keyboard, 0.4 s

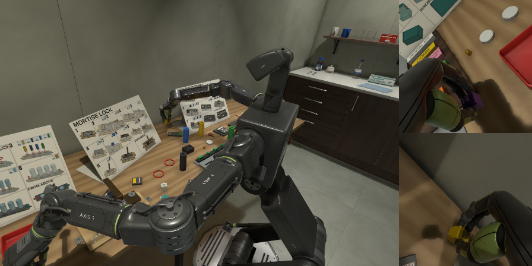R -168 633 1255, 14 98 16, -76 0 65, 17, tips 15 32 124, 23 63 125, 6 64 125, -10 42 56, -22 41 51. L -405 628 320, 0 100 1, 82 0 57, 17, tips 15 -31 124, 23 -63 125, 6 -63 125, -10 -43 55, -22 -42 51. Base. Camera 703, 3 50 87, 100 -7 0

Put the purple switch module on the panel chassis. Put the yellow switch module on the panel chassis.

R> d15 r16 s82 q3 x15 L> d42 r37 w64 x15
